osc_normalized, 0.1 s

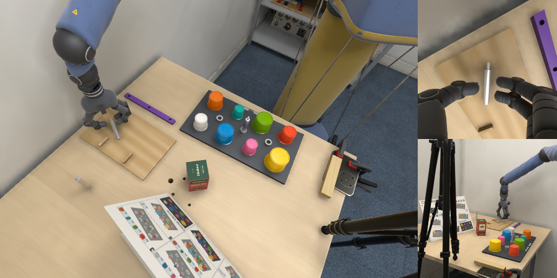R 371 -1012 45, 0 0 -100, -51 86 0, 29, tips 0 -26 158, 15 25 160, -15 25 160. Base. Camera 831 -669 783, -49 4 -87, -4 100 7

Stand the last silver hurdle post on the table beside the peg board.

[0.005, 0.000, -0.045, 0.000, 0.000, 0.000, 0.62, 0.000, 0.000, 0.000, 0.000, 0.000, 0.000, 0.000, 0.000, 0.000, 0.000, 0.000, 0.000]
